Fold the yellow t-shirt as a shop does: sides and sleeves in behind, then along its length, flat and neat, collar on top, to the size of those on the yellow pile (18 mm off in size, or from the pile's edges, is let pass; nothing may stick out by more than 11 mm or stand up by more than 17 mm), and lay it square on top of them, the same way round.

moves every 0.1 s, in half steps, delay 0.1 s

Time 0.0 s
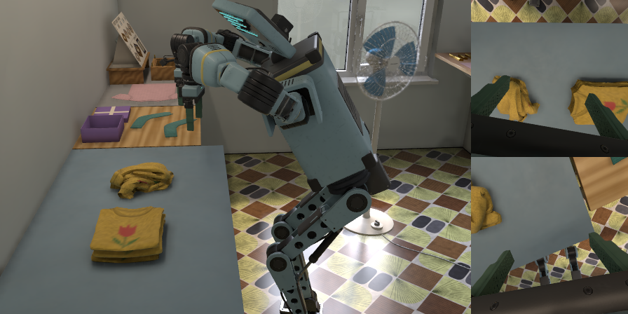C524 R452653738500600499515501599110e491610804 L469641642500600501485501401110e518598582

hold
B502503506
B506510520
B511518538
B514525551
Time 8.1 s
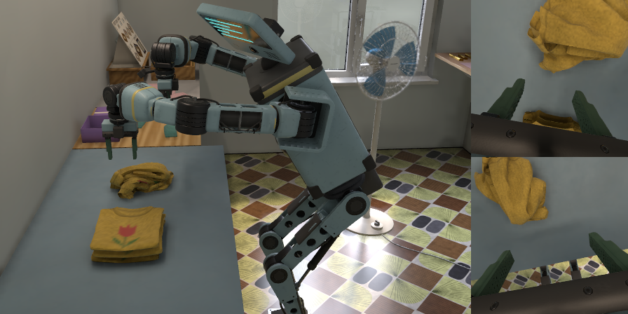C524 R440653698500600500495501600110e464610771 L406679653500600500600500506063e470624610

L486572502500500500490
L486564502
L488554502500500502497
L492540502
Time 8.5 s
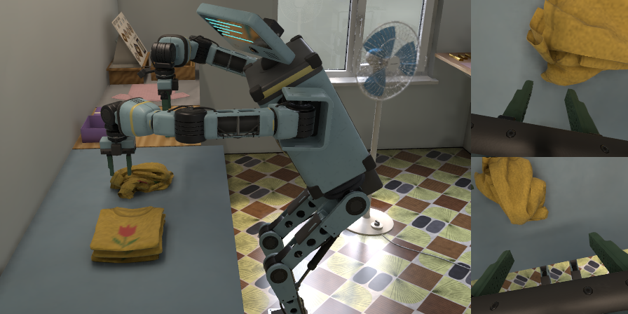C524 R440653698500600500495500600110e464610771 L403693654500600500600500506044e469632614

L496524500
L498510500
hold
hold
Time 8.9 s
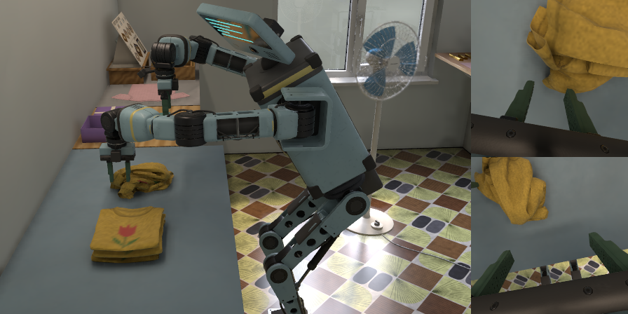C524 R440653698500600500495501600110e464610771 L402698654499600500600501506044e468636615

hold
L500506500
L500512500
L500524500
L500532500
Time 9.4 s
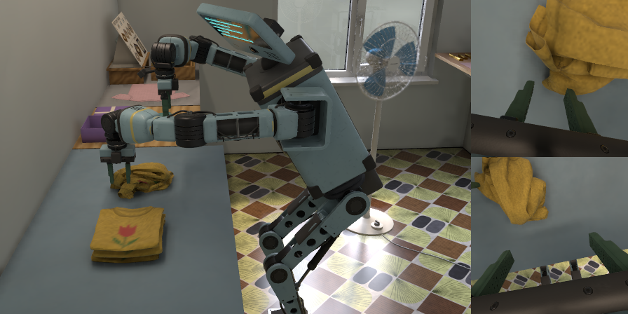C524 R440653698500600499495501600110e464610771 L402699654500600500600500506044e468636615

L500538500500502498500
L500536500
L500526500
L500516500
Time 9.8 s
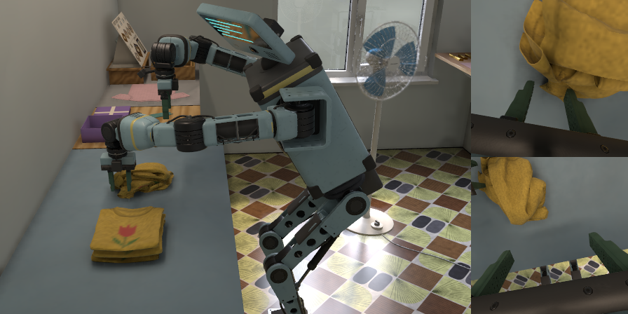C524 R440653698500600500495501600110e464610771 L402708654501600500600499506044e468640616

hold
L500504500
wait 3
L500504500
L500506500
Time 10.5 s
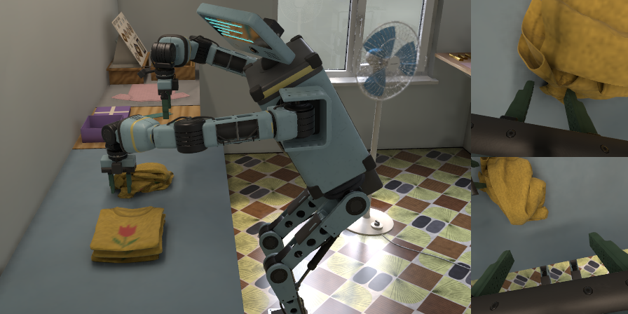C524 R440653698500600499495501600110e464610771 L402709654500600500600500506044e468642617

L500506500
L500506500
L500508500
L500508500
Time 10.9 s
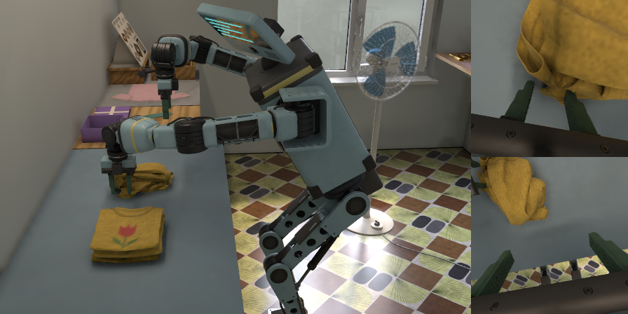C524 R440653698500600499495501600110e464610771 L402710654501600500600499506044e468642617

L500508500
L500510498
L500500500
hold
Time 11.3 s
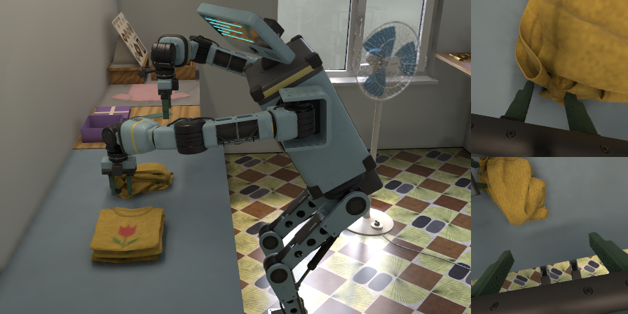C524 R440653698500600499495501600110e464610771 L402711654501600500600499506044e468643617

hold
hold
hold
hold
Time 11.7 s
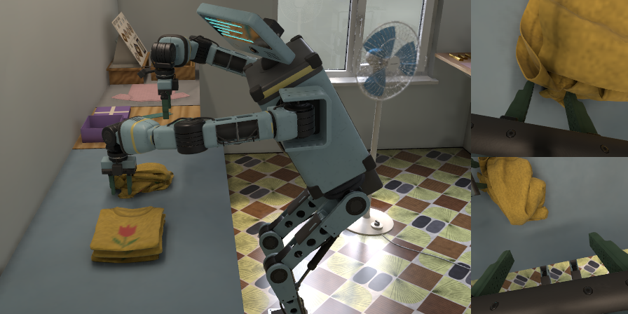C524 R440653698500600499495501600110e464610771 L403710654501600500600499506044e468642617

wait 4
L500502500500500500492
L500502500500498502500
hold
L498502498
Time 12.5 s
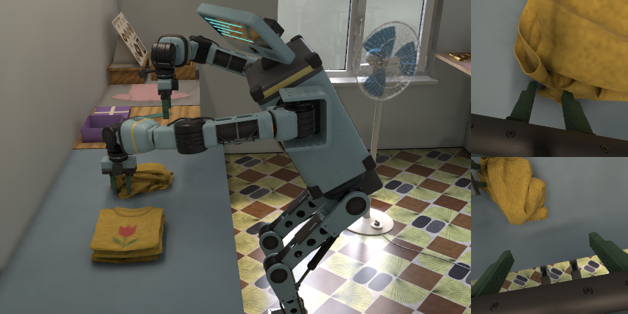C524 R440653698500600499495501600110e464610771 L403710654500600500600500506036e468642617

L498502498500500500493
hold
hold
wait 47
L498500500500500500490
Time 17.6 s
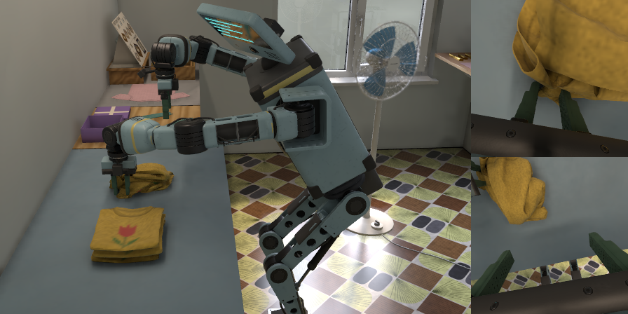C524 R440653698500600499495501600110e464610771 L403710654500600500600500506030e468642616

L498500500500500500490
hold
hold
L500502500500500502492
hold
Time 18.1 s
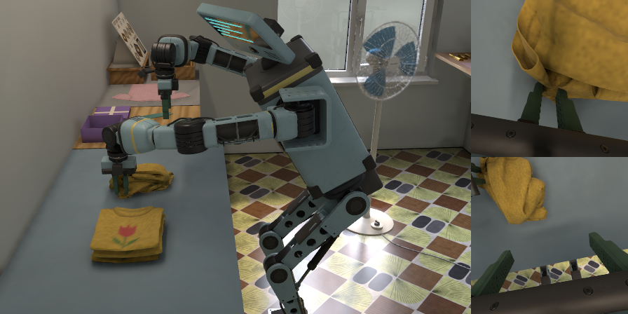C524 R440653698500600499495501600110e464610771 L403710654500600500600500506020e468642617

hold
hold
L498502500500500500495
hold
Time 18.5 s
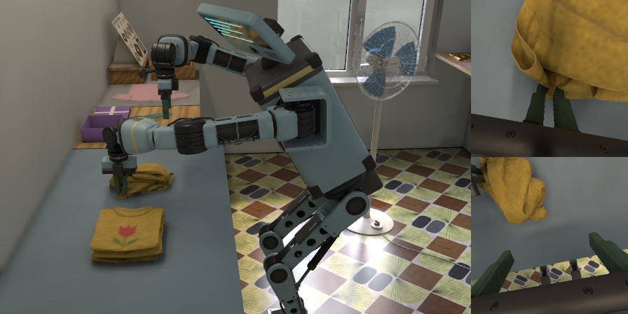C524 R440653698500600499495501600110e464610771 L403710654500600500600500506013e468642616

hold
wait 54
R498500504498496500500 L500498498
R498500508496494500500 L500492498
R496500518492488502500 L498482500
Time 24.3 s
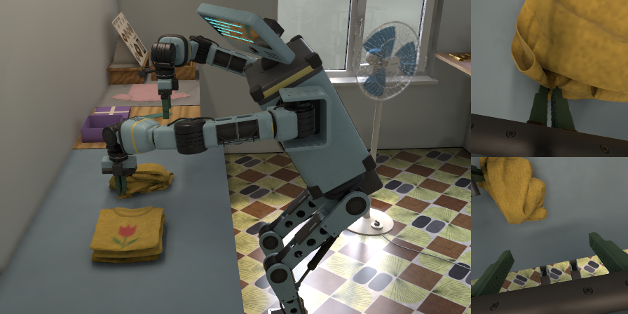C524 R440653698500600499494501600110e464610772 L403710654500600500600500506007e468642616

R497500524488480502500 L500474502500500500495
R497500530486476502500 L502466502
R495500532486474502500 L502460502
R495500532484472502500 L502456502
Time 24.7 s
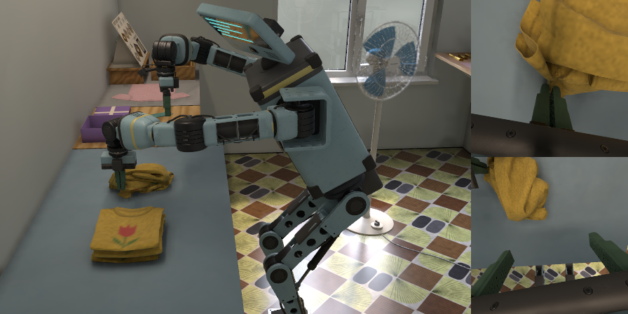C524 R439653704499600491481509598110e465613780 L403705654500600500600500506003e468639615

R495500532484470502500 L502456502
R497500530484472502500 L502454504
R497500528484472502500 L504452504500498498500
R497498526482474504500 L506450504
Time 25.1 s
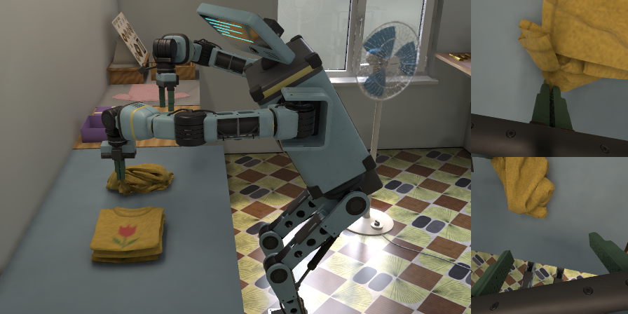C524 R438652710500598480462518591110e468619791 L403696655500600500600500506003e468634614

R497498524480476508500 L508446506
R495496524478478511500e521520549 L514442508
R495496524478478511500 L518440512
R497496524480480510500 L522440513
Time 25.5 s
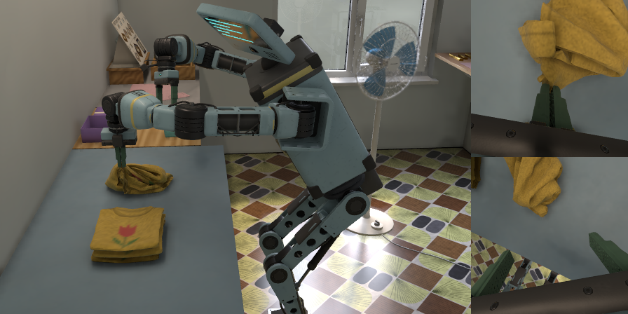C524 R437652715500594467445528579110e472624801 L405685656500600500600500507003e469628613

R497498522480480510500 L524442515500500500500
R496496518480480510500 L524442513
R496494518480480508500 L526442513
R498494516482482508500 L528442515
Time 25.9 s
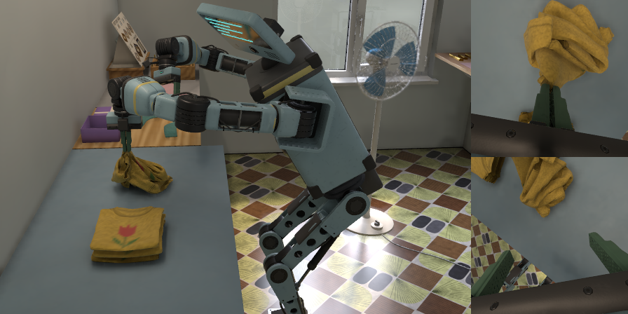C524 R436651721499587451429534562110e477629809 L410670659500600500600500507003e470622612

R498494516482482510500 L528442515
R498494514480480510500 L528442515
R498494514480480508500 L526442513
R500494512482482508500 L526442513498500500500
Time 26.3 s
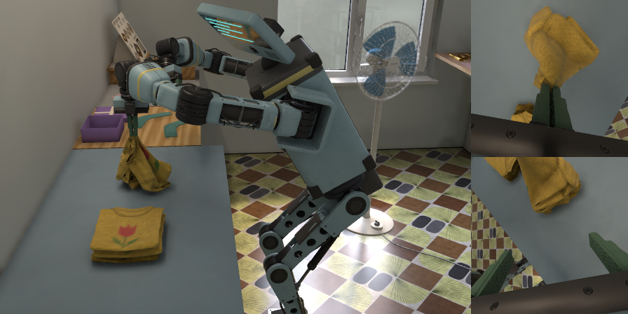C524 R435650725501579439419536546110e481634815 L416657662500600501600500506003e472615611

R500494512482482510500 L526442513
R500494510480484512500 L526440511
R498494510480488512500 L524440509e512460508
R498494508482490512500 L522440511e518448510
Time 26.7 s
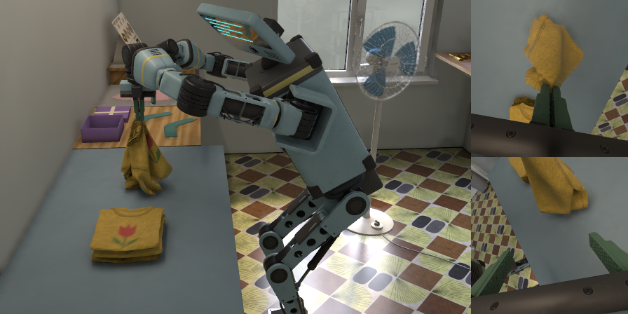C524 R435648727504571430412535531110e484639818 L421646665500600500600500506003e474609612

R498494508482490514500 L522440509e518450512
R500492508482490514500 L522438509
R500494508482492512500 L522440509
R498492508482492512500 L522438511
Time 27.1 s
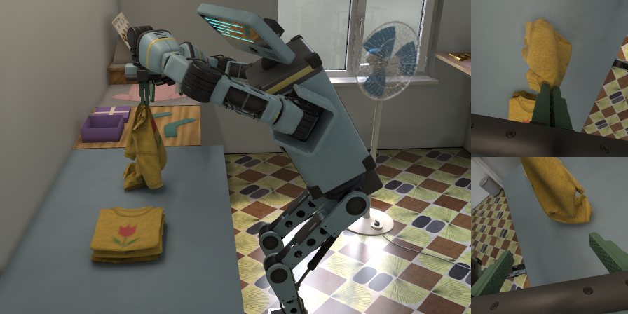C524 R435647729502560420406528518110e487643821 L427631667500600500600500506003e477599614

R500494508482492514500e518512514 L524438509
R500494508480492514500e516512512 L524438509500498500500
R500494508480490514500 L522440509
R500494506482490514500 L522440509
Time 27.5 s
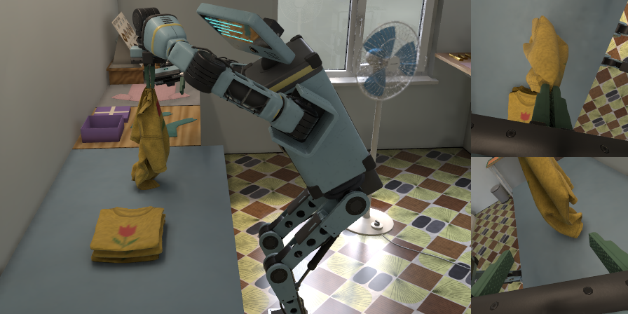C524 R435646731502550414403521510110e491646824 L431619669500600500600500506003e480592617

R500492504482492514500 L522438507
R500492504482492512500 L522438507e527458525
R500492504482490512500 L522440507e537448527
R500494502482490512500 L520444506e537450527
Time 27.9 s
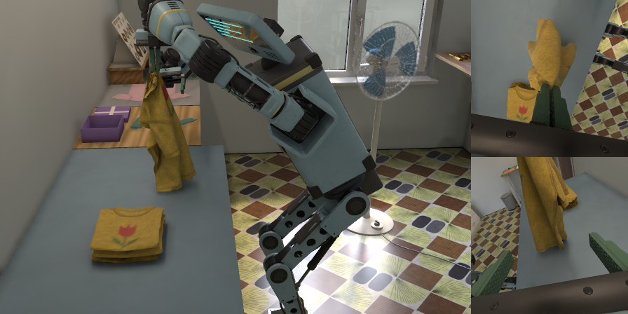C524 R435644732503537407400510500110e493650825 L437605671500600500600500507003e484585622

R500494500486494510500 L516452504e535458525
R500496500490496508500 L512466504e527470521
R502498500494496506500 L508480502e516482516
Le506492506
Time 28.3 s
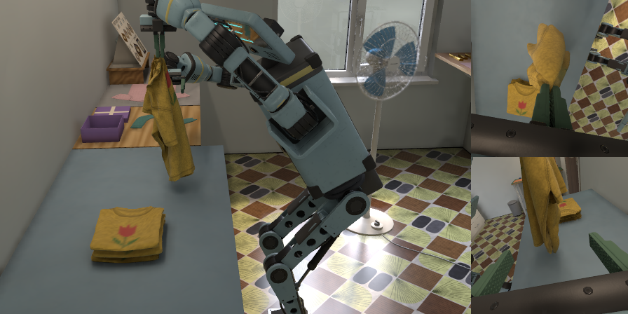C524 R435643733505528404400502495110e494653824 L440595672500600500600500506003e491576627

L500496500
hold
hold
hold
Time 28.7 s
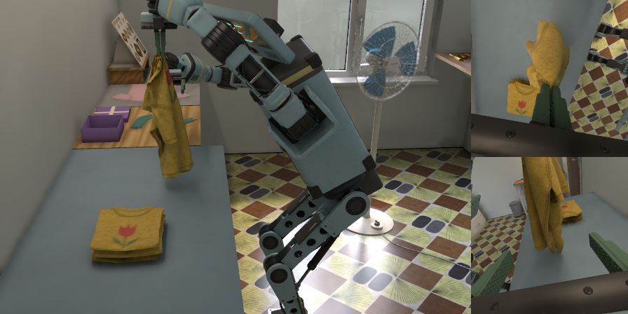C524 R435643733506526404400500493110e494654824 L441593673500600500600500506003e492575628

hold
hold
hold
hold
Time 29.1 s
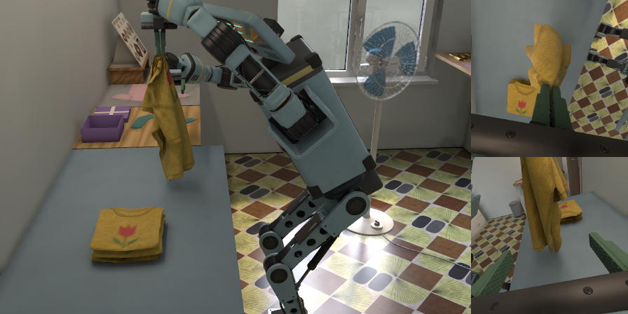C524 R435643733506526404400500494110e494654824 L441593673500600500600500506003e492575628

hold
hold
hold
hold
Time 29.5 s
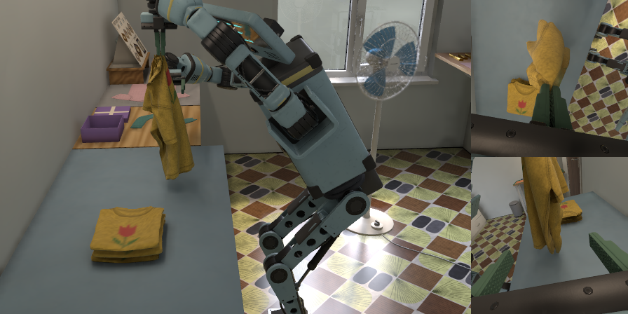C524 R435643733506526404400500494110e494654824 L441593673500600500600500506003e492575628

L500500500
hold
hold
hold
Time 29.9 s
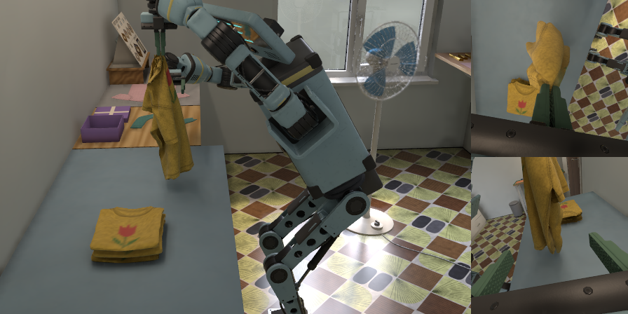C524 R435643733506526404400500494110e494654824 L441593673500600500600500506003e492575628

hold
hold
hold
hold
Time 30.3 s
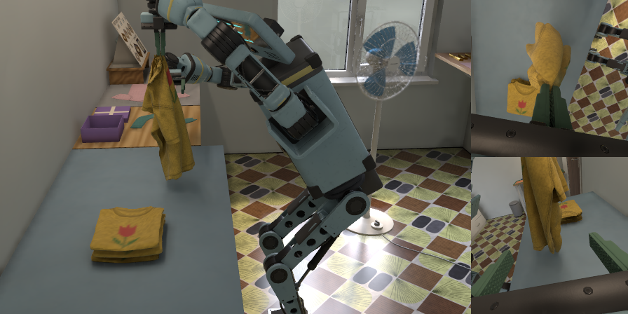C524 R435643733506526404400500494110e494654824 L441593673500600500600500506003e492575628

hold
hold
hold
hold
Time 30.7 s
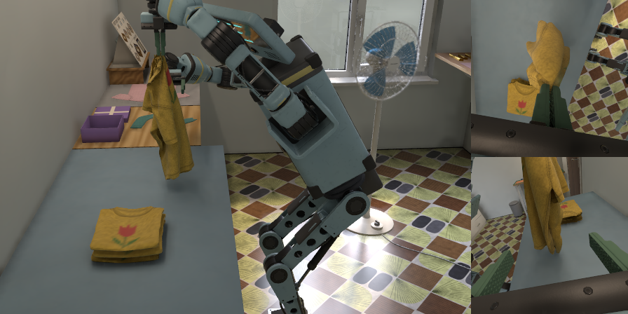C524 R435643733506526404400500494110e494654824 L441593673500600500600500506003e492575628

R500496498 L500500500500504500500
R502494496500500500496 L500500500500508500500
R504490492 L500500500500516498500
R506484488500500500497 L500500500500524498500e502498502
R506478486 L500500500500530500500
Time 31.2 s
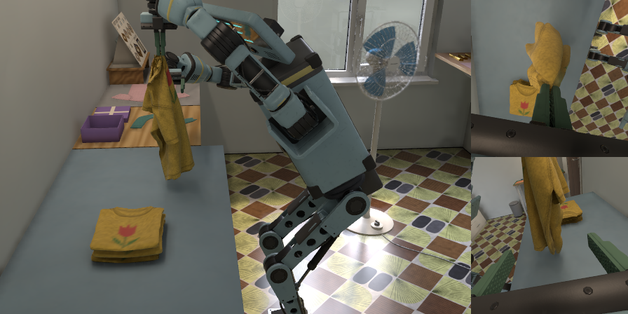C524 R435641732506526404400500494106e493653824 L441593672500600500600500500003e492575628

R508478484498500500496 L502498500500534500500
R508478484 L500500500500536498500e502500502
R508476484500500500497 L500500500500538498500
R508476484 L500500500500536500500
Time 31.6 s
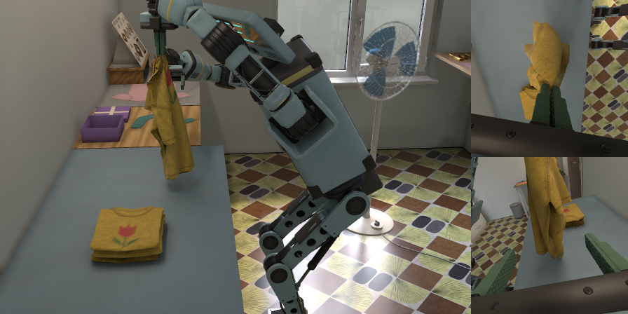C524 R437637729506526404400500494099e492652823 L441593672500600500598500479003e492575628

R508476484500500500496 L500500500500536500500e502500500
R508476482 L500500500500536498500
R508476484500500500497 L502498500500536498500
R508476484 L500500500500536500500e502498500
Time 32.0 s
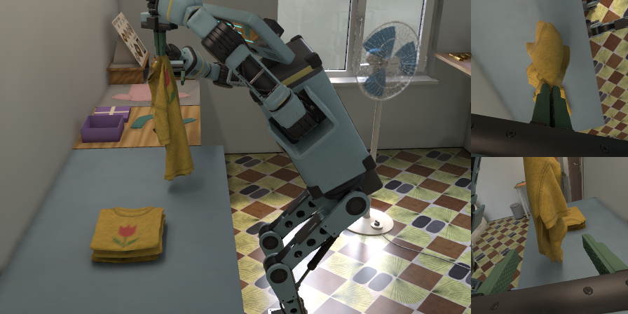C524 R438631724506526404400500493092e489650822 L441593673500600500586500450002e492575629

R508476484500500500496 L500500500500536500500
R510478484e492482496 L502498500500536500500
R508478484500500500496 L500500500500536498500e500498500
R508476484 L500500500500536498500
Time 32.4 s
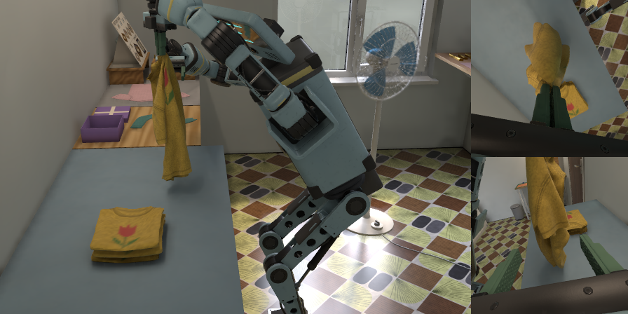C524 R440626721506526404400500493085e487648820 L441593673500600500570500428002e492575628

R508476482500500500497 L500500500500536500500
R508476484 L500500498500536500500e502498500
R508476484500500500496 L500500500500536498500
R508476484 L500498502500536498500
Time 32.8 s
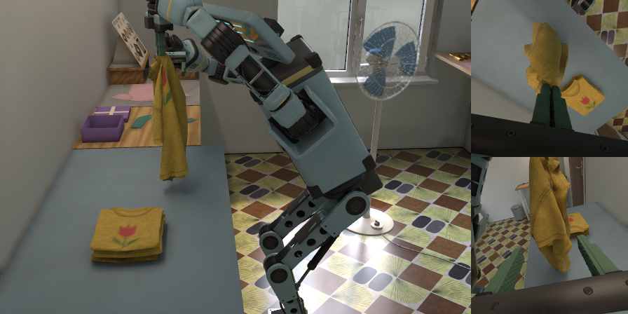C524 R442621717506526404400500493078e485645819 L441593672500600500548500412002e492575628

R508478484500500498497 L500500500498536500500e502498502
R506478484 L500500500500536500500
R508476484498502500496 L502500500500536500500
R508476482 L500500500500536498500e502498500
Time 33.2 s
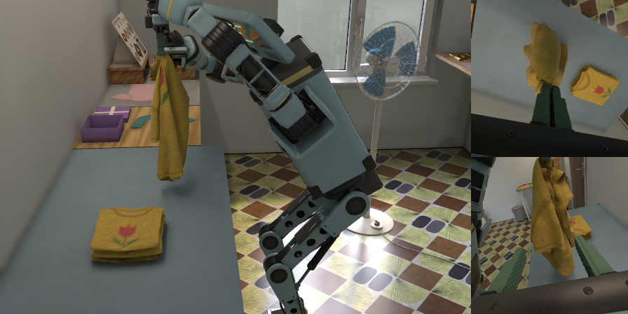C524 R443616714507526404400501493071e483642817 L441593673500600500522500402002e492575628

R508476482500500502497 L500500500500536498500
R508476484 L500498500500536500500
R508476486500500500497 L500500498500536500500e500498502
R508478486 L500500500500532498500
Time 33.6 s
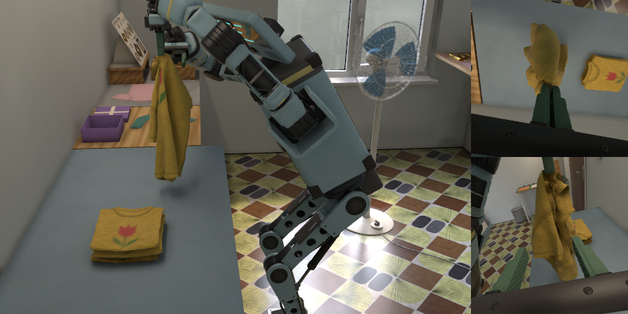C524 R445610710506526404400500494064e481639814 L441593673500600500495500400002e492575628

R506482488 L500498502500528498500
R504488492 L500500500500520500500
R502492494 L500500500500512500500
hold
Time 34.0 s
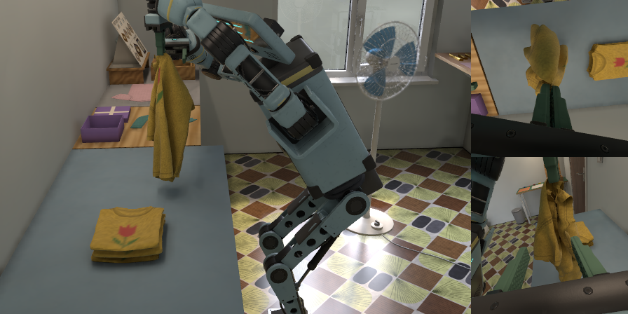C524 R446607707506526404400500494061e479637813 L441593673501600500474500403002e492575628

hold
hold
hold
hold
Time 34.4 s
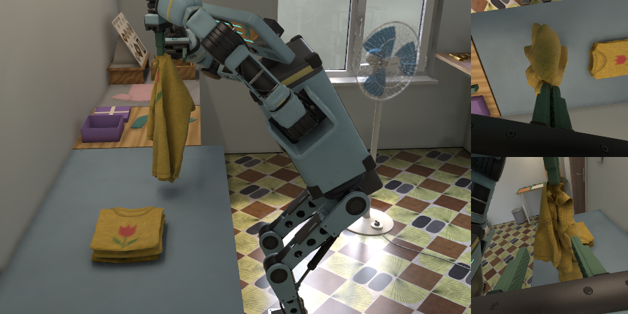C524 R446606707506526404400500494061e479637812 L441593673501600500472500404002e492575629

hold
hold
hold
hold
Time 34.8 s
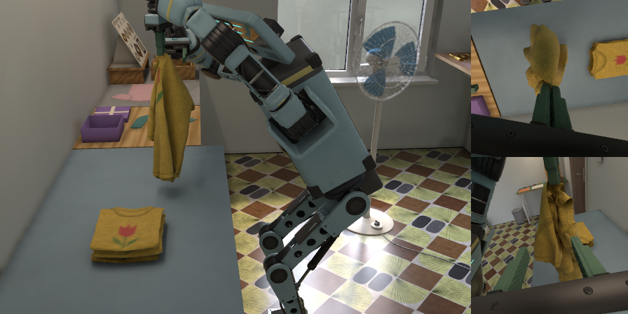C524 R446606707506526403400500494061e479637812 L441593673501600500472500404002e492575629

hold
hold
hold
hold
hold
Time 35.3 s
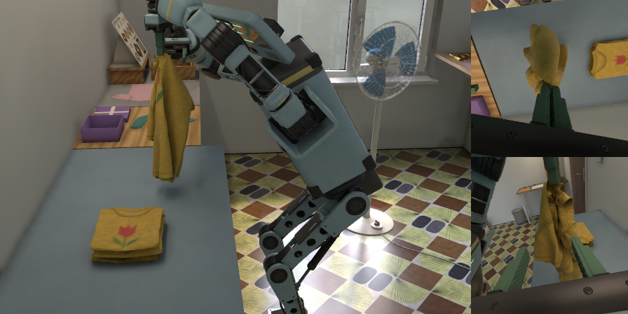C524 R446606707506526403400500494061e479637812 L441593673501600500472500404002e492575629

hold
hold
R496508496
R492518494498500500496
R482536488496500500500
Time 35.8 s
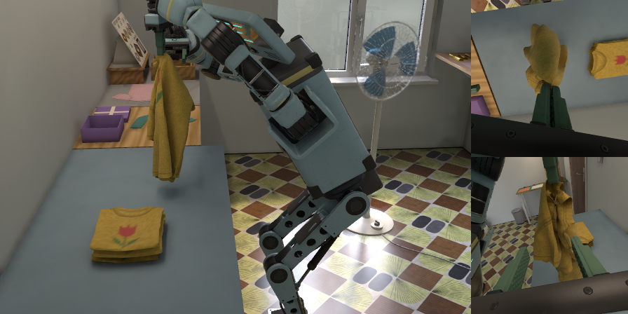C524 R446607706506525403400500494060e478637812 L441593673501600500472500404002e492575629

R474552483494500500496e498530494
R467566479494500498500
R465572477494500498500
R467570477494500500500
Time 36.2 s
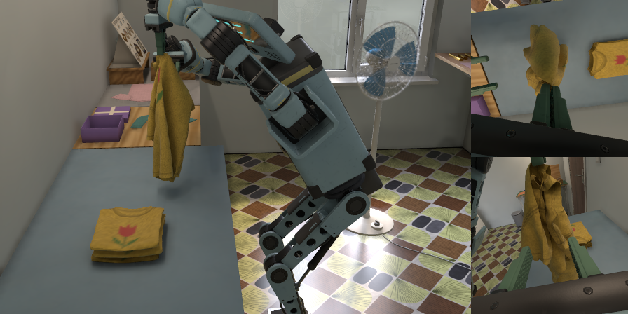C524 R440619703506521402400501494053e478644811 L441593673501600500472500404002e492575628

R471558479494500500497
R480540487496500500500
R488524492498500500500
R496512496
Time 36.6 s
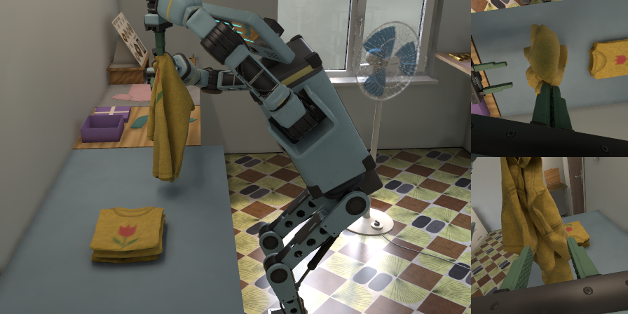C524 R435630699506518402400500494050e477653807 L441593672501600500472500404002e492575628

hold
R500500500
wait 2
R502500498498500500500
R504502494496500500497
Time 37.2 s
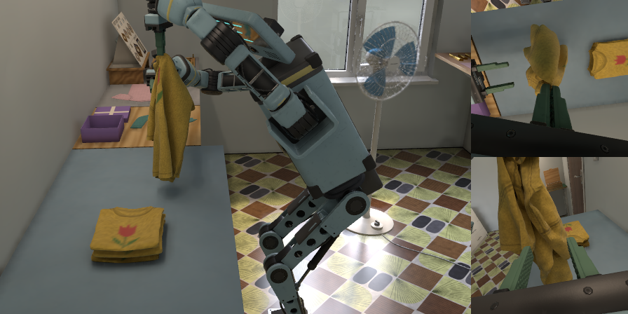C524 R434631698506518402400500494050e477654806 L441593673501600500472500404002e492575628

R506504488494502502500e502506502
R508504482492502502496
R509504478490502502500
R509506474488502502496
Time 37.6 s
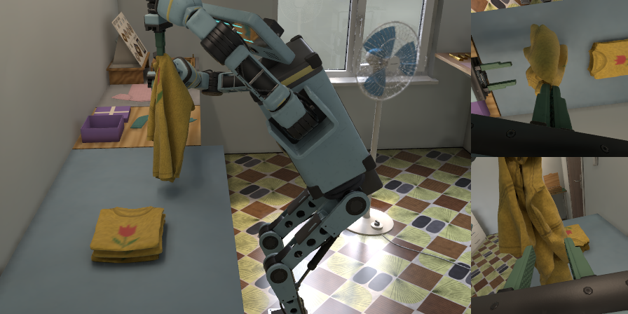C524 R435632697505514401400499495043e477656806 L441593673501600500472500404002e492576629

R507506472486504502500
R505504472486504502500
R505502472488502502500
R503500470490502502500
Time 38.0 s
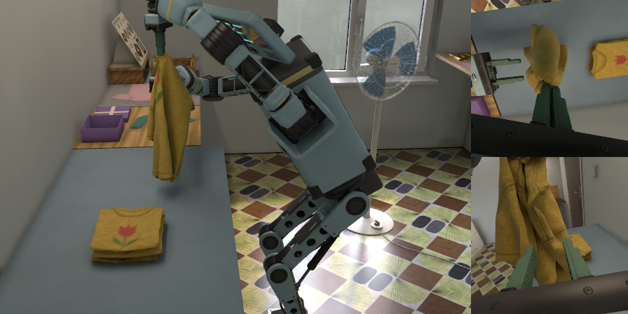C524 R437633690503504400400497497039e477661803 L441593673501600500472500404002e492575629

R501500470
R501500470498500500497e490498484
R501500470500500500497e486488482
R501502470
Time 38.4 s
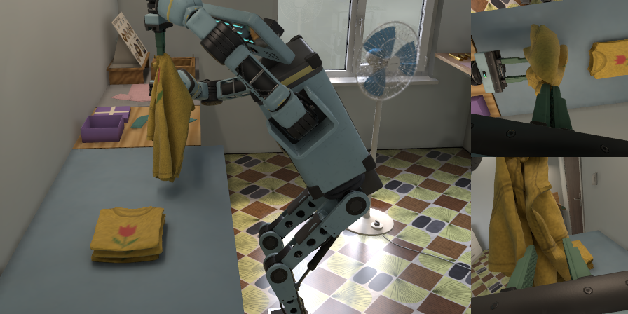C524 R437633683502499400400496498036e475663799 L441593673501600500472500404002e492575629

R499500474
R497500478
R498500484
R500500490
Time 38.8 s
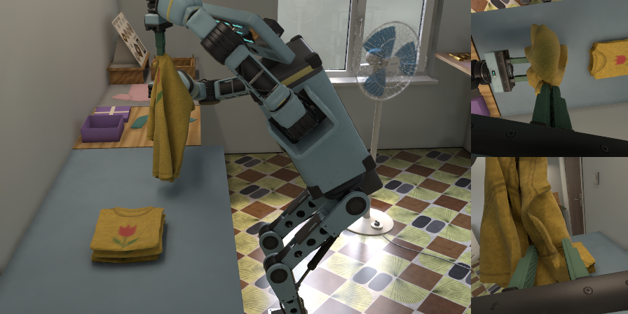C524 R437633678502500400400496498036e472662795 L441593673501600500472500404002e492575629

R500500496
hold
hold
hold
